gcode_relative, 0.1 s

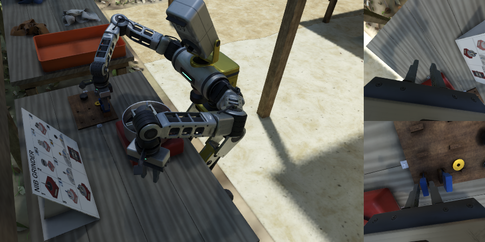R 439 -220 75, 0 0 -100, -8 -100 0, 25. L 500 410 281, 0 0 -100, 58 -82 0, 30. Base. Camera 709 898 990, -40 -62 -68, -86 52 3

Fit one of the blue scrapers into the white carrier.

T1 G91 G1 X0.0 Y0.0 Z0.0 A0.0 B0.0 C0.0 S6.8
